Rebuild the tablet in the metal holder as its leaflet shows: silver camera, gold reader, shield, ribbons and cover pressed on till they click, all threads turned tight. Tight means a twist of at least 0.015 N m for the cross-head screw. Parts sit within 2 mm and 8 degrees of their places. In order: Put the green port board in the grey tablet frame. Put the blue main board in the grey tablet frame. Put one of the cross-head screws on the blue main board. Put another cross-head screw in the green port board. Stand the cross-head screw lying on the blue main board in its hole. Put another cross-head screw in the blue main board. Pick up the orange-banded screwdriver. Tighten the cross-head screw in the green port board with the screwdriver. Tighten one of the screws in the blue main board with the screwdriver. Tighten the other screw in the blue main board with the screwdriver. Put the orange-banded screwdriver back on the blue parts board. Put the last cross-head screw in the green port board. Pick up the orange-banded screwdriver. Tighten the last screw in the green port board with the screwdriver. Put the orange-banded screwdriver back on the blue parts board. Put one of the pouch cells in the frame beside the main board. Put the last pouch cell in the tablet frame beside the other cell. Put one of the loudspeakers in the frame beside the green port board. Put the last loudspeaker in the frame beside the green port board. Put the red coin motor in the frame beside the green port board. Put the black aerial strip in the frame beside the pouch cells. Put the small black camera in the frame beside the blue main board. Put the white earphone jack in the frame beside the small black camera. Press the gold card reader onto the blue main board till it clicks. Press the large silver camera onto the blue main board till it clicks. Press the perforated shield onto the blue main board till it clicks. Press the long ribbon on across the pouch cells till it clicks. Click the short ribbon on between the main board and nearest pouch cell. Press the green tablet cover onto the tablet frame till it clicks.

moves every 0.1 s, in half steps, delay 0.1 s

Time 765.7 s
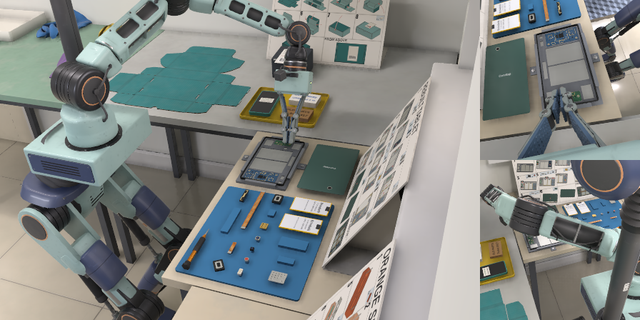C534 R521703572487589456405501530004e449611613

hold
R501500498
hold
hold
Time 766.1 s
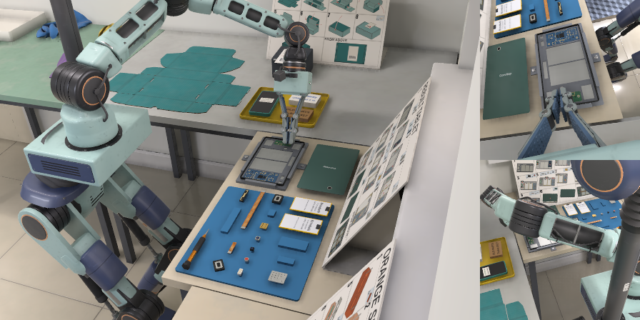C534 R521703571487588455405502530004e448611614

hold
R500502500502502501500
hold
R500502500
hold
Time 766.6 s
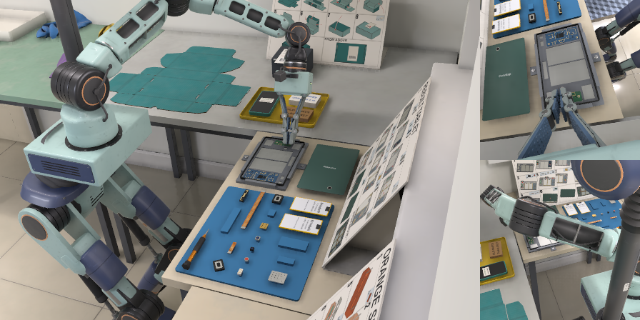C534 R521704571487588455405501531004e449611613

hold
R500500500502500501500
R500502500
R500502500502500501500
hold
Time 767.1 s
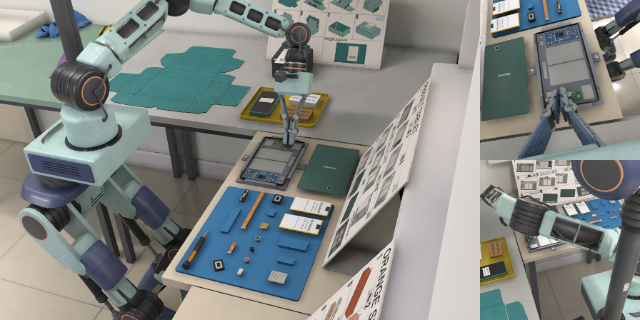C534 R521704571486589456405500531004e449611613

hold
R500500500497500501500
R500500500495500502500
R500500500496500500500
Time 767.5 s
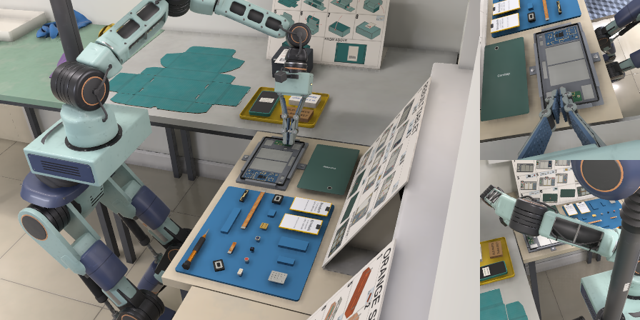C534 R521704571486588455405500531004e450612613

hold
hold
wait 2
R500502500497500501500
hold
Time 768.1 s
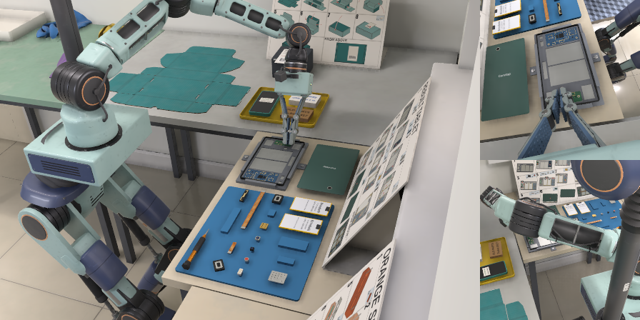C534 R521704571486588454405501531004e449613614

hold
hold
hold
R500496500
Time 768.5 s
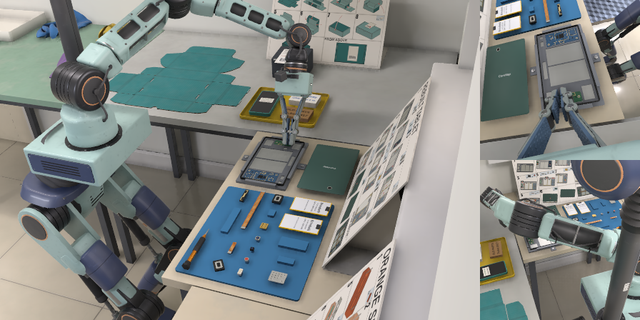C534 R521704571486587453405501531005e449613614

R500494500
R500492500
R500492500
R500494500
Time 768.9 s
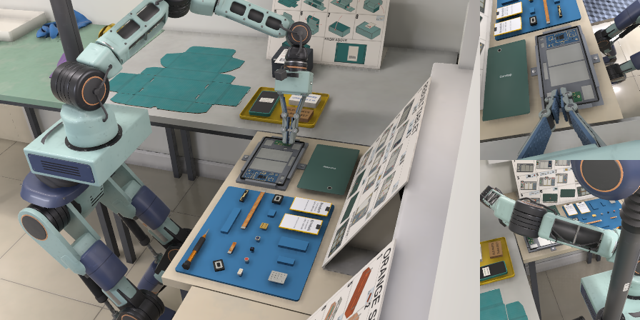C534 R521703571486587453405501531005e449612614

hold
hold
R496490494502500501521
R490482484503502499500
